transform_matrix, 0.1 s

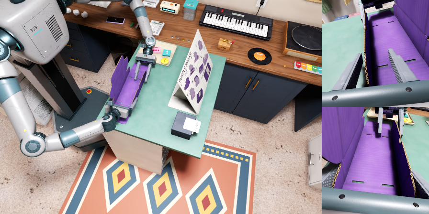R 506 20 23, -15 90 -41, 99 16 0, 119. L 522 181 25, 17 -90 -40, -99 -14 -9, 60. Base. Camera 982 -524 1101, -21 46 -86, 91 42 1
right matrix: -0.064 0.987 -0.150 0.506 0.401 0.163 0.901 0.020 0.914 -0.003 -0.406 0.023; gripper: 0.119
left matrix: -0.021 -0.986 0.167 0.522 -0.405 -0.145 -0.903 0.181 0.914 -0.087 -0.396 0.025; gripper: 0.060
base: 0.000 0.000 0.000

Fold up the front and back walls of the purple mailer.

right matrix: -0.061 0.987 -0.146 0.509 0.402 0.158 0.902 -0.003 0.913 -0.003 -0.407 0.023; gripper: 0.113
left matrix: 0.044 -0.988 0.148 0.515 -0.402 -0.153 -0.903 0.203 0.914 -0.020 -0.404 0.029
